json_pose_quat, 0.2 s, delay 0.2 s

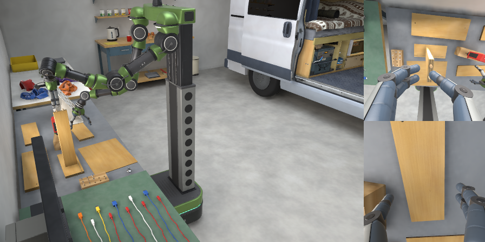R 562 -340 68, 1 0 -100, -100 -10 -1, 125, tips 0 -72 146, 12 70 147, -12 71 146. L 731 115 440, 0 0 -100, 0 -100 0, 18, tips 0 18 145, 12 -17 147, -12 -17 147. Base. Camera 826 1773 1045, -43 -79 -43, -88 48 -1
{"right": {"position": [0.562, -0.340, 0.068], "rotation": [0.002, -0.740, 0.672, -0.002], "gripper": 0.125, "thumb": [0.000, -0.072, 0.146], "index": [0.012, 0.070, 0.147], "middle": [-0.012, 0.071, 0.146]}, "left": {"position": [0.731, 0.115, 0.440], "rotation": [0.002, -1.000, -0.001, 0.000], "gripper": 0.018, "thumb": [0.000, 0.018, 0.145], "index": [0.012, -0.017, 0.147], "middle": [-0.012, -0.017, 0.147]}, "base": [0.000, 0.000, 0.000]}

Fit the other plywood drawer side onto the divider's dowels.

{"right": {"position": [0.563, -0.340, 0.031], "thumb": [0.000, -0.072, 0.145]}, "left": {"index": [0.012, -0.017, 0.146]}}
